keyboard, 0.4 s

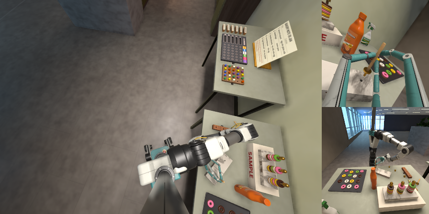R 421 904 -199, 53 -5 -85, -85 0 -53, 19, tips 0 -4 198, 16 14 200, -17 14 200. Base. Camera 1039, 0 93 37, 100 1 0

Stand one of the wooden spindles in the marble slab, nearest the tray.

> f5 w3 x15
